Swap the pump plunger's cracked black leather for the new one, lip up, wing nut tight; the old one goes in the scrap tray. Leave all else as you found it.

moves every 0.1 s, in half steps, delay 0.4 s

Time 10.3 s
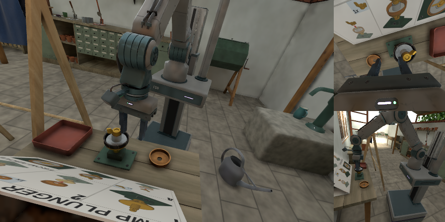C531 R484578336500600500405500533049e504469404

R459500499500496500500
R463500483500496500500
R469500467500494500500
R481500458500494500500
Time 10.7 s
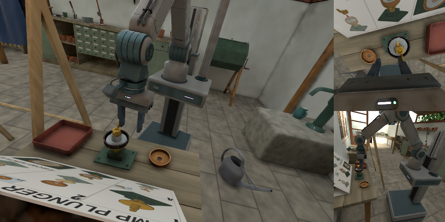C531 R479578342500600500404500528049e502466408

R490500454498494501500
R504500457498494501500
R520500464500494500500
R533498476500494500500
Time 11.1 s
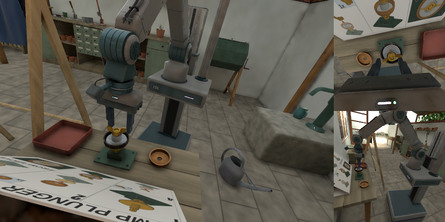C531 R473578338501600500403501524049e497469406

R540498486498494501500
R540498503498494501500
R539500517500494500500
R532500532500494500500
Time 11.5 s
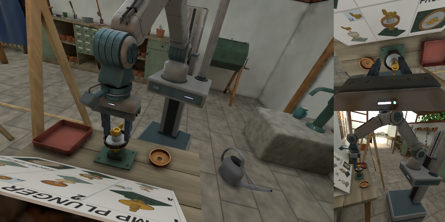C531 R474578330500600500402500521049e497474402

R522500543500494500500
R508498551500494500500
R496498549502496499500
R482498540502496499500
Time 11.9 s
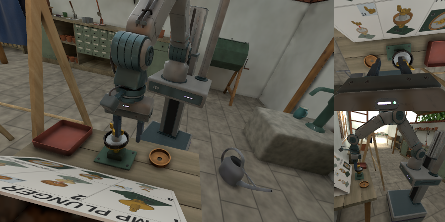C531 R482578331500600500401500516049e501472402

R469500530500494500500
R462500518500494500500
R459500506500496500500
R461500490502496499500
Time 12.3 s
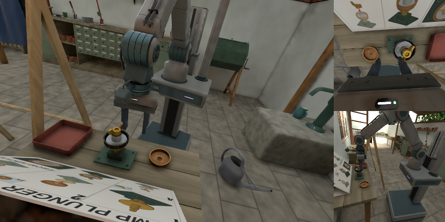C531 R483578341500600500401500512049e502466408

R468500474500494500500
R478500461501494502500
R491500456501494502500
R505498453500494500500
